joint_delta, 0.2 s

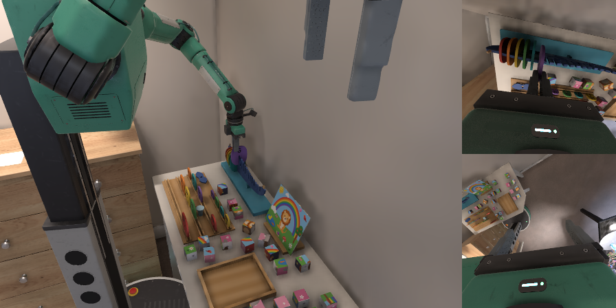R joints 141 -11 104 98 41 84 102, 420 -550 800, 0 0 -100, 0 -100 0, 110. L joints 53 63 -100 101 60 -53 64, 434 389 169, 0 0 -100, 25 -97 0, 5. Torso joints 921. Base. Camera 292 -847 889, 8 85 -52, 99 -11 -2

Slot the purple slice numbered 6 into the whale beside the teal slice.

L496494499491501504498495 B500500500
